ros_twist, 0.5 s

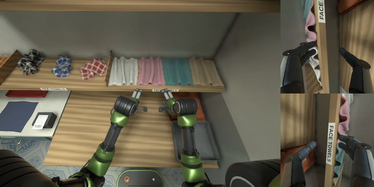R 540 -144 364, 85 28 -45, 43 15 89, 59, tips 0 -39 146, 12 37 147, -12 37 147. L 541 9 364, 84 -30 -45, -43 15 -89, 60, tips 0 39 145, 12 -38 147, -12 -37 147. Base. Head 0 54. Camera 105 -1 1013, 58 0 -81, 0 -100 0

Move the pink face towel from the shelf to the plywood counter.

right_twist: {linear: {x: 0.044, y: -0.006, z: -0.012}, angular: {x: 0.00, y: 0.00, z: 0.00}}
right_gripper: {position: 0.080}
right_thumb: {thumb_x: 0.000, thumb_y: -0.006, thumb_z: 0.000}
right_index: {index_x: 0.000, index_y: 0.006, index_z: 0.000}
right_middle: {middle_x: 0.000, middle_y: 0.006, middle_z: 0.000}
left_twist: {linear: {x: 0.042, y: 0.001, z: -0.011}, angular: {x: 0.02, y: 0.00, z: 0.02}}
left_gripper: {position: 0.079}
left_thumb: {thumb_x: 0.000, thumb_y: 0.005, thumb_z: 0.000}
left_index: {index_x: 0.000, index_y: -0.005, index_z: 0.000}
left_middle: {middle_x: 0.000, middle_y: -0.005, middle_z: 0.000}
cmd_vel: {linear: {x: 0.000, y: 0.000}, angular: {z: 0.000}}
head: {pan: 0.00, tilt: 0.00}
